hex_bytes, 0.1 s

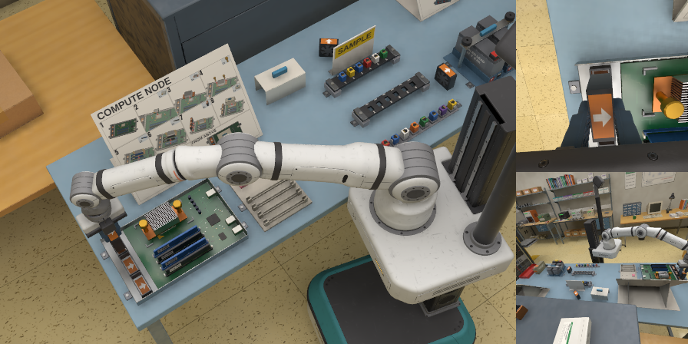R -477 1474 763, 0 100 0, 84 0 55, 24. Base. Camera 1558, -5 84 54, 100 6 0

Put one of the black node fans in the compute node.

8007FE81E800800800DB3800800800
